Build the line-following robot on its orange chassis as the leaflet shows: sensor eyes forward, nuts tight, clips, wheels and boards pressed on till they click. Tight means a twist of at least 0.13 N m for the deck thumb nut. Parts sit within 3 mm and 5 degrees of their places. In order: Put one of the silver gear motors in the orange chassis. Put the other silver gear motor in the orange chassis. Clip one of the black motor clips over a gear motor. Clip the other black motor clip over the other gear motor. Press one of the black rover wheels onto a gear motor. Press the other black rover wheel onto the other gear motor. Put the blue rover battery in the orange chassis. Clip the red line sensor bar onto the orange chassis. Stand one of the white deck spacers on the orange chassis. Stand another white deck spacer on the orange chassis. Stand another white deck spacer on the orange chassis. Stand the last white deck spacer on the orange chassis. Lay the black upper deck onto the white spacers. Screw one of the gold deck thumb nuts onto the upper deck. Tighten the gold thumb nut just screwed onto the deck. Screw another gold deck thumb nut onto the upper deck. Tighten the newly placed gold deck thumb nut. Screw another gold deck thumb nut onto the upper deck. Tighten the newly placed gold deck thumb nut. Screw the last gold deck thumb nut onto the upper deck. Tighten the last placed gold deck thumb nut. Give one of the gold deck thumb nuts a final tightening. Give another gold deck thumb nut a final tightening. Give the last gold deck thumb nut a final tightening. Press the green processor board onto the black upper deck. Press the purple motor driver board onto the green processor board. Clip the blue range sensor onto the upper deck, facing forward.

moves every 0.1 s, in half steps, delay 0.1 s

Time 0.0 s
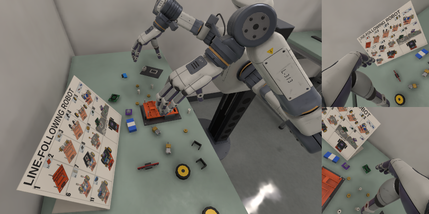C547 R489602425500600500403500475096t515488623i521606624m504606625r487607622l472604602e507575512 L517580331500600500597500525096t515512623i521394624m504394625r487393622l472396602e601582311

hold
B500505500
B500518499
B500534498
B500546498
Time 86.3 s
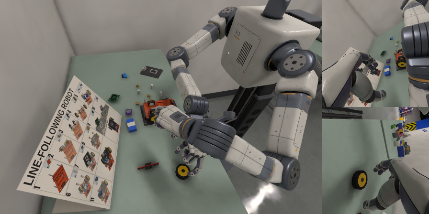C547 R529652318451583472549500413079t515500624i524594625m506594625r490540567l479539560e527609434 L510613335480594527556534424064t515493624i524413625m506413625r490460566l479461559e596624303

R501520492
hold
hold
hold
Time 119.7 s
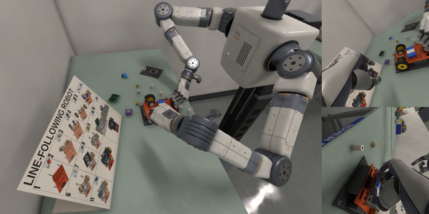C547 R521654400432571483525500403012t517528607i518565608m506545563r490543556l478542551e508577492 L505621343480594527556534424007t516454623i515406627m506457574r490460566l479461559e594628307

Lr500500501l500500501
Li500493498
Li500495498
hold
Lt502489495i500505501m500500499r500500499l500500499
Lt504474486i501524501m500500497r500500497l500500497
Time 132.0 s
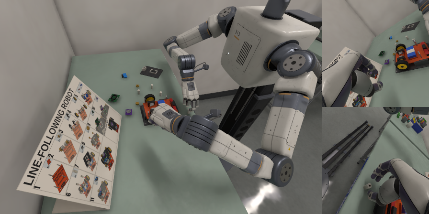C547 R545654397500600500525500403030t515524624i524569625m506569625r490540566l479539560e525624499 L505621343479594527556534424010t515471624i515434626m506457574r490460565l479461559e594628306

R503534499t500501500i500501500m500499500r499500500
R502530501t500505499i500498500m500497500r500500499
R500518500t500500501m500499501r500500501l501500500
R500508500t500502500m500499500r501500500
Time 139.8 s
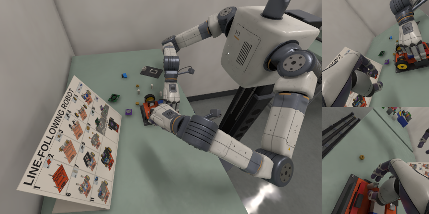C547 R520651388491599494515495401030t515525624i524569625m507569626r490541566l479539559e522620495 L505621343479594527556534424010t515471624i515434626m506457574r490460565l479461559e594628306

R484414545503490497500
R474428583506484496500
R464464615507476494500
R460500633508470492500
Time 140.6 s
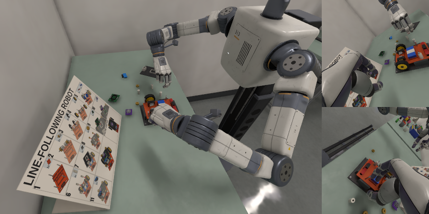C547 R509637423498600498540499408030t515525624i524569625m507569626r490541566l479539559e525608519 L505621344479594527556534424010t515471624i515434626m506457574r490460565l479461559e594628306

R495578522
R498554505
R500526500
hold
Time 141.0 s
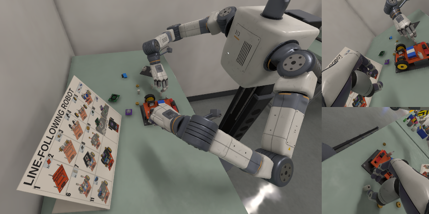C547 R508652430500600500544500410030t515525624i524569625m507569626r490541566l479539559e530612522 L505621343479594527556534424010t515471624i515434626m506457575r490460565l479461559e594628306

hold
hold
R500514500t500504500i500495500m500494500
R500528500e502502501
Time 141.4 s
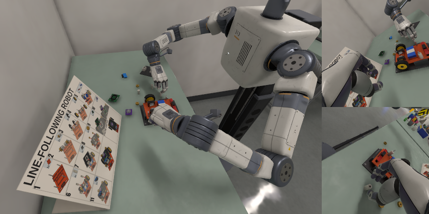C547 R507654430500600500544500410029t515525624i524569625m507569626r490541566l479539559e530613522 L505621343479594527556534424010t515471624i515434626m506457575r490460565l479461559e594628306

R500534500t500504500i500495500m500494500
R499530502t500504500i500495500m500494500
R500518500t500504500i500495500m500494500
R500506500t500504500i500495500m500494500
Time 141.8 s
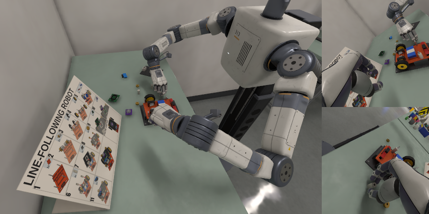C547 R507660430500600500544500410017t515530624i524562625m507561626r490541566l479539559e531614522 L505621343479594527556534424010t515471624i515434626m506457575r490460565l479461559e594628306

Rt500504500i500495500m500494500
Rt500504500i500495500m500494500
Rt500499500i500494500m500499499
Ri500494500
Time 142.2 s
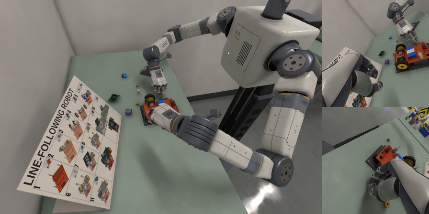C547 R507660430500600500544500410008t516533625i524556626m507556627r490541566l479539559e531614522 L505621343479594527556534424010t515471624i515434626m506457575r490460565l479461559e594628306

Rt500504499i499499499m499496498
Rt500510498i499498499m499494499r500500499l500500499
Rr500500497l501500497
Ri499498499m500495498
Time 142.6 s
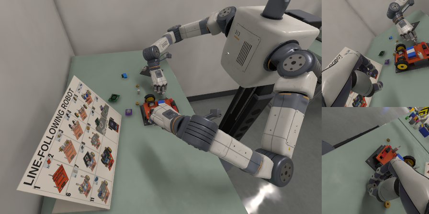C547 R507660430500600500544500410006t516533625i524554625m506555626r490541565l479539559e531614522 L505621343479594527556534424010t515471624i515434626m506457574r490460565l479461559e594628306

Ri499497498m500494497r500500497
R502488496500498500500t499507498r500500497l500500498
R506464487l500500498
R512434464499494502500r500500497l500500498
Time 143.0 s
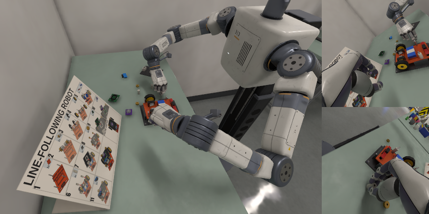C547 R508659430500600500545500411006t516534625i523553625m506555626r490540561l479539556e531614522 L505621343479594527556534424010t515471624i515434626m506457575r490460565l479461559e594628306

R521410439500490504500
R527402424500488504500i500498500r499501498l500501498
R528408423501488503500
R524442436500492500500
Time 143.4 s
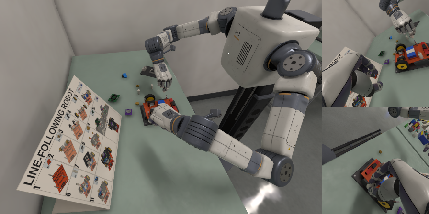C547 R512641417497600500551501414006t516534625i524554625m506555626r490541559l479540553e523610514 L505621343479594527556534424010t515471624i515434626m506457574r490460565l479461559e594628306

R514492463500496500500t498508498r500501499l500501499
R505520485i499498499
R502518496r500501499l500501499
Rt499509497r500501499
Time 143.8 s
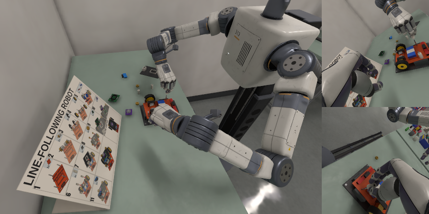C547 R515638410497600500553501415006t515534625i524553625m506555626r490542558l478541552e519610505 L505621343479594527556534424010t515471624i515434626m506457575r490460565l479461559e594628306

hold
Rr500501499
R500500500499500502500i499497499
R499502502495500506500l500501499
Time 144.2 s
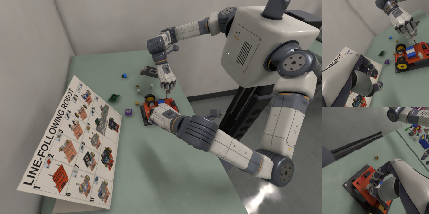C547 R515639410497600500553501415005t516534624i523554625m507555626r490543557l478541552e519610505 L505621343479594527556534424010t515471624i515434626m506457575r490460565l479461559e594628306

R499504502491500509500t499509497m499494497r500500499
R499504502
R500504500497500503500t498510497m500493497
R500504500
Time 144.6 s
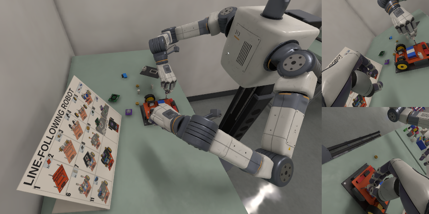C547 R514639410492600496553500415005t516534624i523554625m506555626r490543556l478542551e521611507 L505621343479594527556534424010t515471624i515434626m506457575r490460565l479461559e594628306

R500506500i500496498
R500506500
R500506500
R500506500
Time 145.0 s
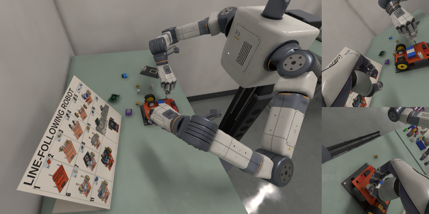C547 R515641410492600495553500415005t515534624i524553625m507555626r490543556l478542551e521612508 L505621343479594527556534424010t515471624i515434626m506457575r490460565l479461559e594628306

R500506500
Rt499510497i499498500
hold
hold
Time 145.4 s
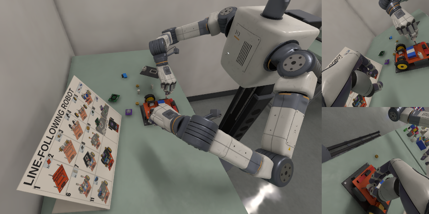C547 R514641410492600495553500415005t515534624i524554625m507555626r490543556l478542551e521612508 L505621343479594527556534424010t515471624i515434626m506457574r490460565l479461559e594628306

R500514500
R500526500
R499534502498500499500
R499536502496500500500
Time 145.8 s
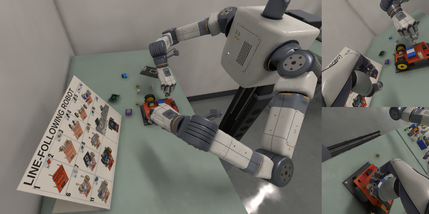C547 R514645410492600495553500415005t515534624i524554625m507555626r490543556l478542551e522613508 L505621343479594527556534424010t515471624i515434626m506457575r490460565l479461559e594628306

R499534502
R500528500
R500516500
R500506500
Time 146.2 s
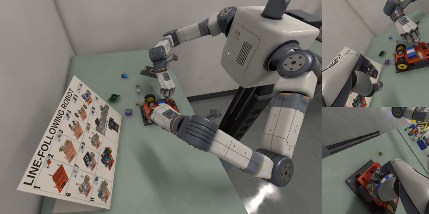C547 R514651410492599493553498415005t515534624i524554625m507555626r490543556l478542551e524616509 L505621343479594527556534424010t515471624i515434626m506457574r490460565l479461559e594628306

hold
hold
Rt500505498i500499499m499496498
Rt501500500i500499500m500499500
R500500500t500498500i500502500m500502500
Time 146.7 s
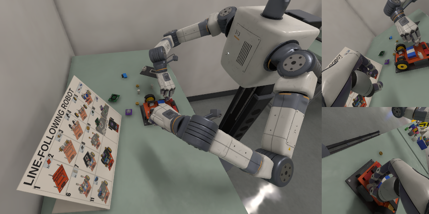C547 R514651410492599493553498415005t515534624i524554625m507555626r490543556l478542551e524616509 L505621343479594527556534424010t515471624i515434626m506457575r490460565l479461559e594628306

Rt500496500i500505500m500505500
Rt499490500i501514500m500514499r500499502l500499501
Rt500489500i500516500m500516499r500497503l501498505
Rt500495500i500510500m500510499r500498506l500499503
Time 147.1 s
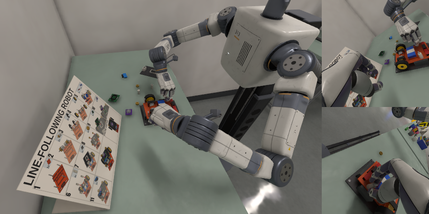C547 R514651410492599493553499415016t515529624i524559625m507561626r490543556l478542551e524616509 L505621343479594527556534424010t515471624i515434626m506457574r490460565l479461559e594628306

Rm500502500r500499504l501498505
Rl500500503
Rt500501500r500500502
Rr500500502l500500502
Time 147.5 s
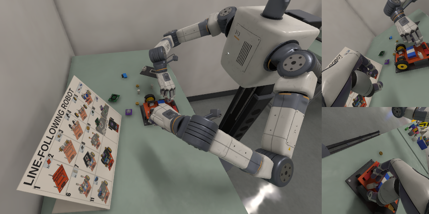C547 R514651410492599493553499415031t515524624i524570625m507570626r490540562l478540556e524616509 L505621343479594527556534424010t515471624i515434626m506457575r490460565l479461559e594628306

Rr500500502
Rr500500502
Rr500500502l501500501
R500484500r500500502
R500458500e488478501
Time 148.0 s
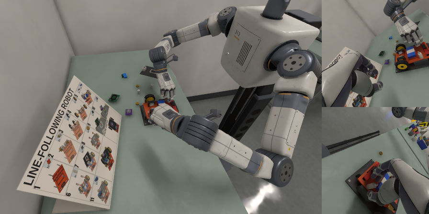C547 R514651410492599493553499415031t515524624i524570625m507569626r490540565l479540559e524616509 L505621343479594527556534424010t515471624i515434626m506457574r490460565l479461559e594628306

R485434509498508499500l500499501e485466509
R459424523499522497500
R432448540501542494500
R409490551502562490500
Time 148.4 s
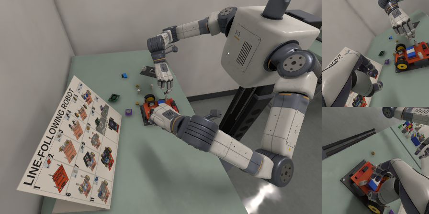C547 R509638413493600493544497410031t515524624i524570625m507569626r490540566l479539560e522611511 L505621343479594527556534424010t515471624i515434626m506457575r490460565l479461559e594628306

R400526558502574490500
R400538558501578492500
R403540555503574493500
R407540553504564495500
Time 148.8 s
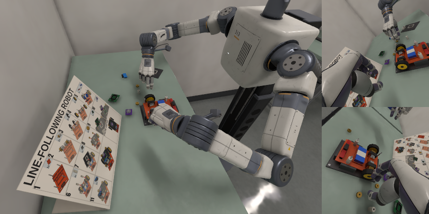C547 R489642425498600498493497400030t515524624i524570625m507569626r490540566l478539560e526609520 L505621343479594527556534424010t515471624i515434626m506457575r490460565l479461559e594628306

R421544544503550497500
R450548528503530499500
R476540514
R494522504
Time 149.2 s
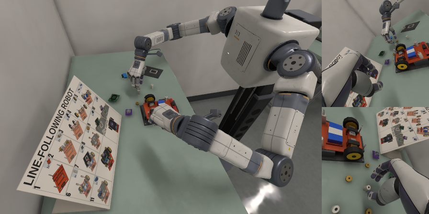C547 R475651433500600500464500407030t515524624i524570625m507569626r490540566l478539560e529610522 L505621343479594527556534424010t515471624i515434626m506457574r490460565l479461559e594628306

hold
R501500498500500500500
hold
R500502500t500505500i500496500m499494499
R501514498
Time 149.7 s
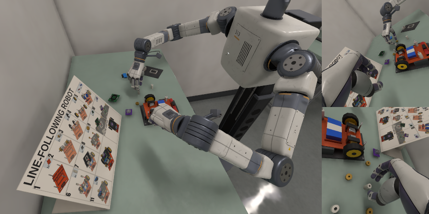C547 R475653433500600500464500407030t515524624i524570625m507569626r490540566l478539560e529611522 L505621343479594527556534424010t515471624i515434626m506457574r490460565l479461559e594628306

R503528499i500495500m500494500
R503534499t500504500i500495500m500495500
R500530500t500504500i500495500m500496500
R500518500t500504500i500495500m500495500
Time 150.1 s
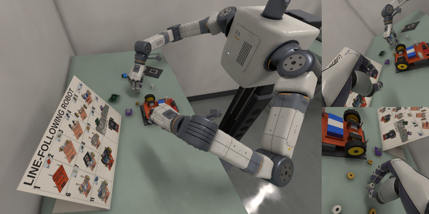C547 R475657433500600500464500407019t515529624i524564625m506562625r490540566l478539560e530613522 L505621343479594527556534424010t515471624i515434626m506457574r490460565l479461559e594628306

R500506500t500504500i500495500m500495500
Rt500504500i500495500m500495500
Rt500502500i500495500m500499500
Rt500499500i500495500
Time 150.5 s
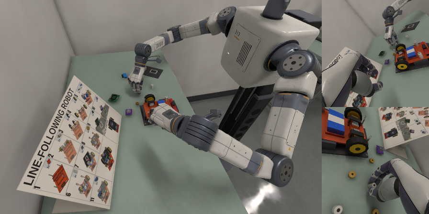C547 R475660433500600500464500407009t515533625i524558625m506557626r490540566l478539560e530614522 L505621343479594527556534424010t515471624i515434626m506457575r490460565l479461559e594628306

Ri500495500
Rt500503499i499499499m500497499
Rt500509498i499499499m500496499r500500499l500501498
Rt500511497i499498498m500495498r500500497l501500497
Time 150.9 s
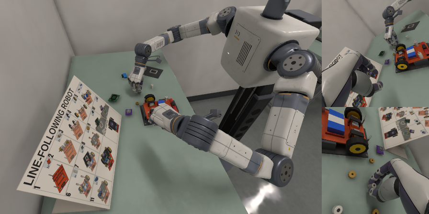C547 R475660433500600500464500407008t515533625i524553625m506557626r490540566l478539560e530614522 L505621343479594527556534424010t515471624i515434626m506457574r490460565l479461559e594628306

Rl501501497
Rt500508498i499496499m499494497r500500497l501501497
R501490494500504500500i499497499m499493497r500500497
R505468485500510500500r500500497l500500498
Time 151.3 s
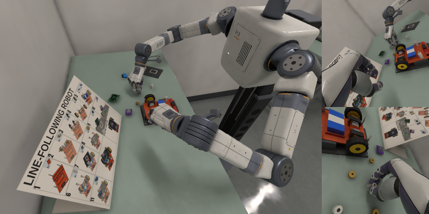C547 R475660433500600500464500407005t516535624i524553625m506557626r490540563l479540557e530614522 L505621343479594527556534424010t515471624i515434626m506457575r490460565l479461559e594628306

R512446464502524501500r500500497l500500498
R523432438506544501500
R530428417508562501500t500510497r500501497l500501498
R530424408507572503500l500501498
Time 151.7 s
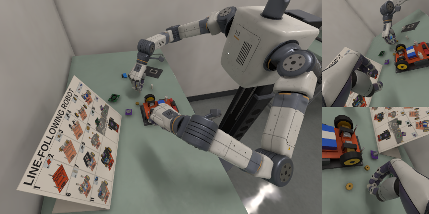C547 R478650426500600502448502415005t516535624i523552624m506557626r490540559l479540554e527613518 L505621344479594527556534424010t515471624i515434626m506457575r490460565l479461559e594628306

R530432408507570503500l500501498e448492387
R530440413505560502500m500493497r499501499l500501498
R523470434505540502500
R515508461504520502500
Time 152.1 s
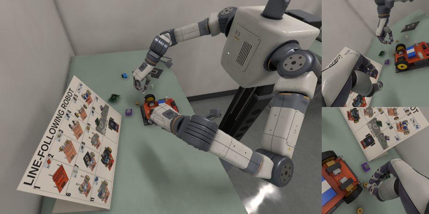C547 R484636408500600506415504448004t516535624i523553624m506557626r490541557l478541552e517611497 L505621343479594527556534424010t515471624i515434626m506457574r490460565l479461559e594628306

R507526485t499509497r500501499
R500518500
hold
R500502500
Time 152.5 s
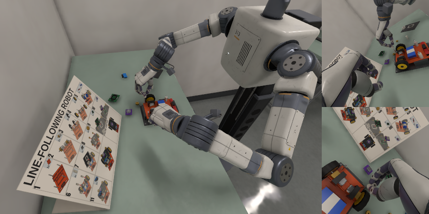C547 R486638403500600508410504456004t515535624i523552624m506557626r490542556l478542551e517613490 L505621343479594527556534424010t515471624i515434626m506457574r490460565l479461559e594628306

hold
Ri500499500m500493496
hold
R501500498501500503500
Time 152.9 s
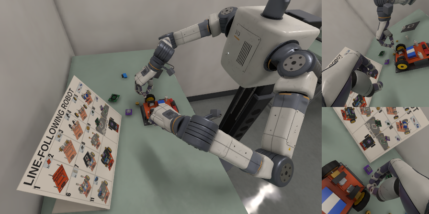C547 R486638403500600508410504456005t515535624i523553625m506557626r490542556l478542551e517613490 L505621343479594527556534424010t515471624i515434626m506457575r490460565l479461559e594628306

R502502495503500508500
R501504494505500509500
R500506496
R501506498
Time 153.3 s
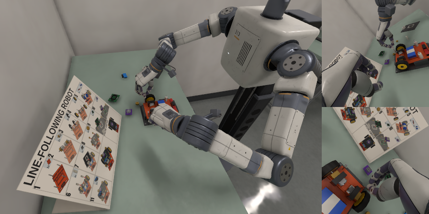C547 R486639402496599510410501456005t515535624i524553625m507557625r490542556l478542551e516613489 L505621343479594527556534424010t515471624i515434626m506457575r490460565l479461559e594628306

R500506500
R500504500
R500506500
R500506500
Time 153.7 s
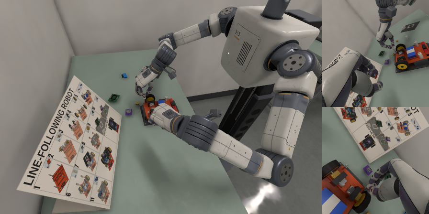C547 R486640402496599510410501456005t515535624i524553625m507557625r490542556l478542551e517613488 L505621343479594527556534424010t515471624i515434626m506457574r490460565l479461559e594628306

R500506500
R500504500
hold
hold
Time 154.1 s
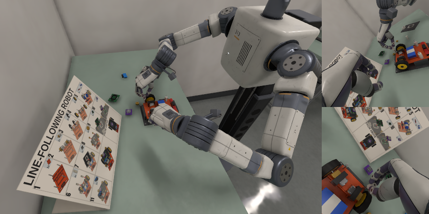C547 R486641402496599510410501456005t515535624i524553625m507557625r490542556l478542551e517614488 L505621343479594527556534424010t515471624i515434626m506457574r490460565l479461559e594628306

R499514502498500499500
R499528502496500498500
R499534502496500498500
R499534502494500499500
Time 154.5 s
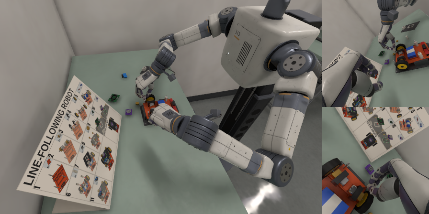C547 R486644402497600509410501456005t515535624i524553625m507557625r490542556l478542551e518616489 L505621343479594527556534424010t515471624i515434626m506457574r490460565l479461559e594628306

R501532503
R501528503496500498500
R499516502
Rm499491496
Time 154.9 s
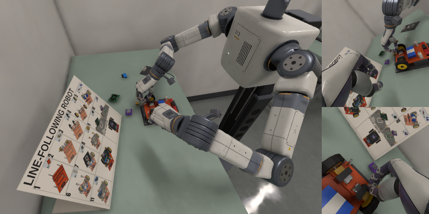C547 R486650402497600506410500456005t515535624i524553625m507557625r490542556l478542551e520619492 L505621343479594527556534424010t515471624i515434626m506457575r490460565l479461559e594628306

R500502500t499507498i500499500m499492497
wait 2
Rt500504499m500496498
Rt501500500i500500499m500500499
Rt500498500i500503500m500502500
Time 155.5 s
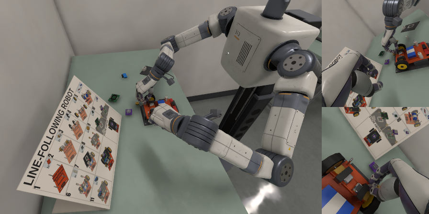C547 R486651402498600505410500456005t515535624i524553625m506557626r490542556l478542551e520619492 L505621343479594527556534424010t515471624i515434626m506457575r490460565l479461559e594628306

Rt500496500i500505500m500504500
Rt500489500i502514501m500510500r500499502l500499501
R500500500t500485500i500515500m500511499r500497503l501497503
Rt500484500i500511500r500498506l500499504
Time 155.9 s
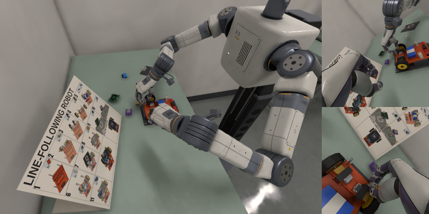C547 R486651402498600506410500456015t515533623i525562625m506565626r490542557l478541551e520619492 L505621343479594527556534424010t515471624i515434626m506457575r490460565l479461559e594628306

Rt500483501i499504500m500503500r500499504l500499503
Rt500483501r500500503l500499506
R504502500500500500500t501483502r500500502
Rt501483503m500499500r500500502l501500504
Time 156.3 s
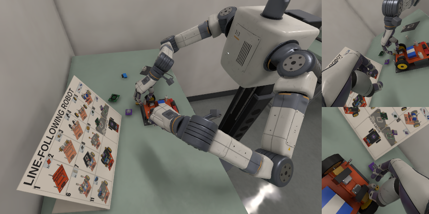C547 R485651402497600505410500456027t515528622i524569625m506570625r490540562l478539557e520619492 L505621343479594527556534424010t515471624i515434626m506457575r490460565l479461559e594628306

Rt501482503r500500502
R507490503t501482503r500500502
R507466503t502481503r500500502e489482500
R509440515e486472511
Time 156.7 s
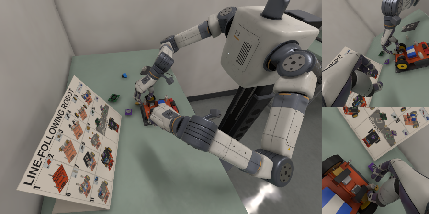C547 R486649402498600506410501456038t515516625i524569625m506569625r490540565l479539560e520619492 L505621343479594527556534424010t515471624i515434626m506457574r490460565l479461559e594628306

R507420538497502501500t500508500e487464529
R512442571498504499500t499514499
R519488600496508498500t499514499
R523526620495508496500
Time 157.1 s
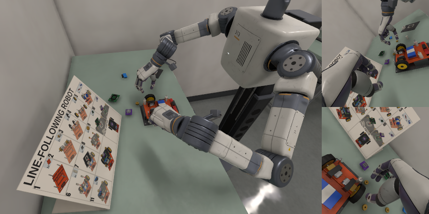C547 R488637412497600504409500458035t515520625i524569625m506569625r490540566l479539560e518613498 L505621343479594527556534424010t515471624i515434626m506457574r490460565l479461559e594628306

R525540625495508496500
R522542617496508498500
R521542601496508498500
R517542580
